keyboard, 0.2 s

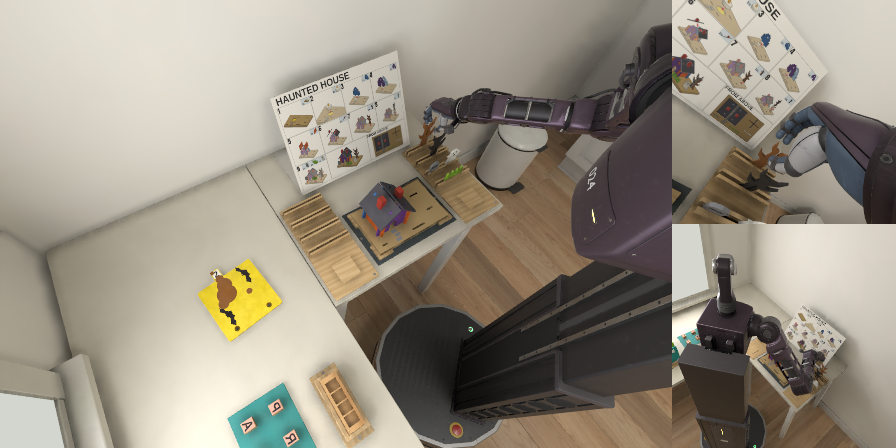R 304 749 780, -3 99 17, -49 -16 86, 24, tips 13 21 104, 20 58 105, 5 58 105, -8 34 55, -18 33 50. Base. Camera 921, 3 86 51, 100 -3 0

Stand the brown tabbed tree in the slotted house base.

> d2 f6 w27 i1 q1 l6 z2 thumb -1 -11 3 index 0 5 2 middle 0 6 2 ring -1 0 2 little 0 0 3
